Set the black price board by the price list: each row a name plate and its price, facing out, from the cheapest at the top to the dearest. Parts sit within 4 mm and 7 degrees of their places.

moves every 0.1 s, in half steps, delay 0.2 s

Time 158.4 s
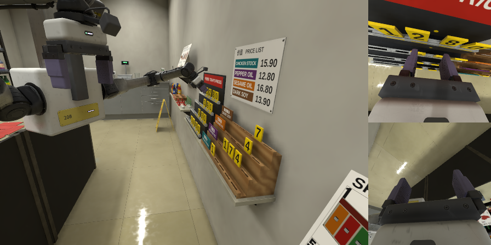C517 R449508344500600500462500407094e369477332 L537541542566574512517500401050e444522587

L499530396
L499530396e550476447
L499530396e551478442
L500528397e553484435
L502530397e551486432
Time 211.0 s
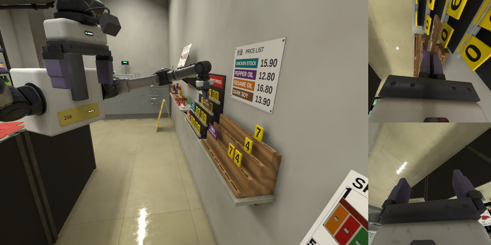C517 R449508344500600500462500407094e369477332 L534546518514599502598486517004e464520565

L483502603500500506500
L484502604500500504500
L483502603500500504500
L481502603498500507500
L481502603498498507500
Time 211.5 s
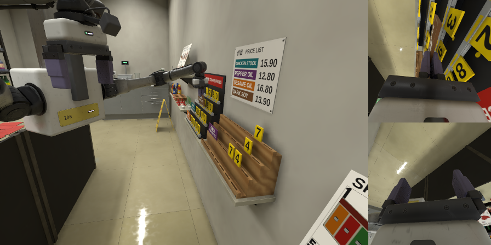C517 R449508344500600500462500407094e369477332 L529546546509600501598491516004e454523578

L482502605500498506500
L483502603500500506500
L483502603
L483502603500500504500
L481502603500500506500e479496512
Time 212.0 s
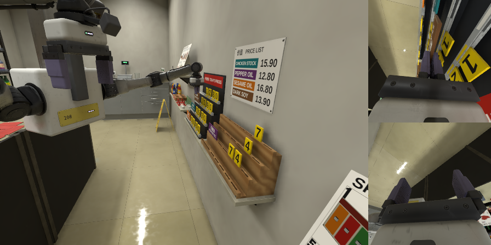C517 R449508344500600500462500407094e369477332 L524547574503600500599497517004e446526586

L485500602
L501500598501500502500
L521502588
L543504557
L554506524
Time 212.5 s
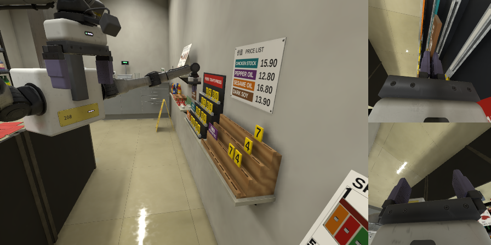C517 R449509344500600500462500407094e369477332 L523548601500600499599500517004e446524585

L540514504
L517520500
L503516501
hold
hold
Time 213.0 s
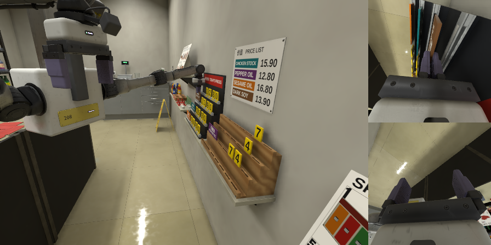C517 R449508344500600500462500407094e369477332 L530551605500600500599500517004e456522576

hold
hold
hold
hold
L501508497
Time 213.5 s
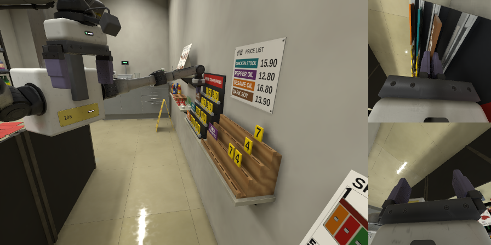C517 R449508344500600500462500407094e369477332 L530551605500600500599500517004e456522576

L501516497498500501500
L500522500
L500522500
L500520500
L499516498
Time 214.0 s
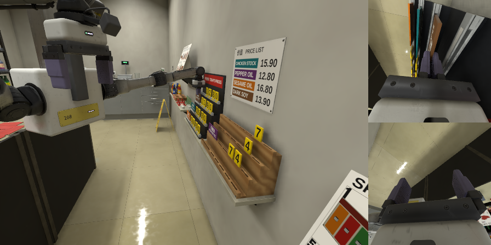C517 R449508344500600500462500407094e369477332 L531555605500600499599500517005e455524577

L501508497
hold
L500502500
hold
L500502500500500500516
hold
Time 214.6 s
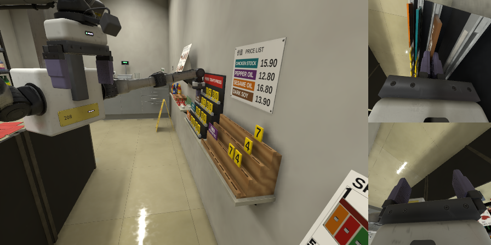C517 R449508344500600500462500407094e369477332 L531557604500600500599500517004e455525577

hold
hold
hold
hold
hold
hold
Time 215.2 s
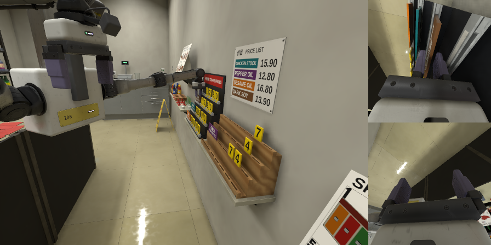C517 R449508344500600500462500407094e369477332 L531558604500600500599500517020e455525577

L498480501
L495460498
L474458486
L451470473
L454492445
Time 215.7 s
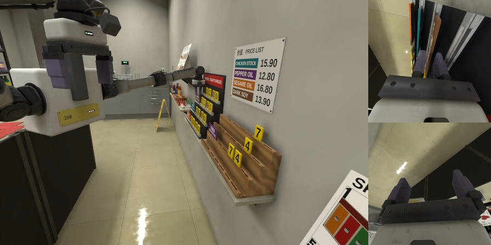C517 R449508344500600500462500408094e369477332 L529551603500600500599500517020e452523580

L478508412
L498516394e485506510
L506520391
L507520393
L505522393
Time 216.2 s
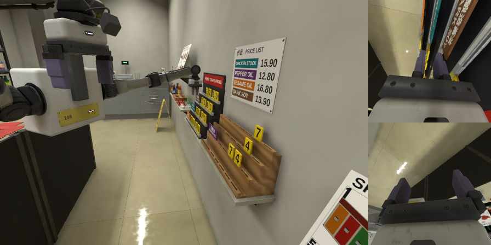C517 R449508344500600500462500408094e369477332 L523552581500600500599500517020e444526587

L507522393
L507520393
L507518395
L507520393e530492472
L507520395
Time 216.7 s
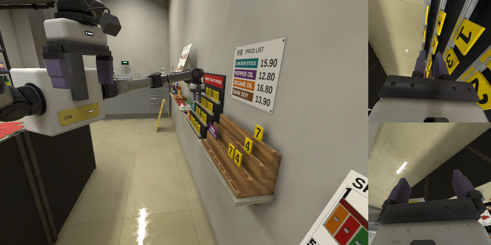C517 R449508344500600500462500407094e369477332 L525558553500600500599500517020e450527582

L505518395
L505520395
L505520395
L506520397
L506518397
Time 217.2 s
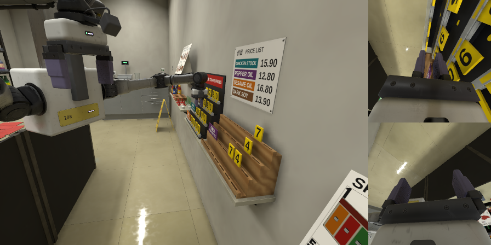C517 R449508344500600500462500407094e369477332 L526563524500600500599500517020e461526571

L507518395e541496440
L509518394e538492436
L510518396
L515518398
L525518401
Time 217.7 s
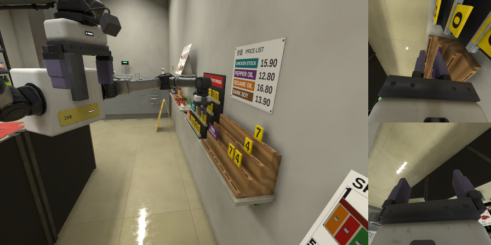C517 R449508344500600500462500408094e369477332 L529568496500600500599500517020e472526554

L535516406
L550512434
L559508469
L549512494
L531520503
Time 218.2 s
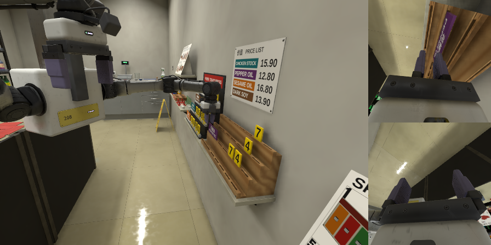C517 R449508344500600500462500408094e369477332 L539572476499600500599501517020e480528532

L515516505
hold
hold
hold
hold
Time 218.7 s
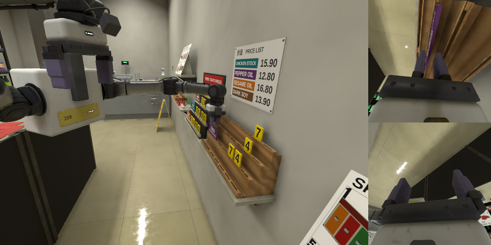C517 R449508344500600500462500407094e369477332 L544575476500600500599501517020e481529528

hold
L499512509
L498524518
L496528518
L497524514e497506514
L498518507e495500510
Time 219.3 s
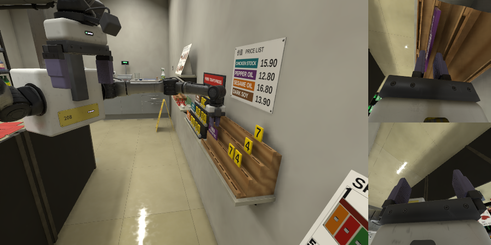C517 R449508344500600500462500407094e369477332 L543578479500600500599500517020e480531531

L499512503
hold
hold
L500500500500500500486
hold
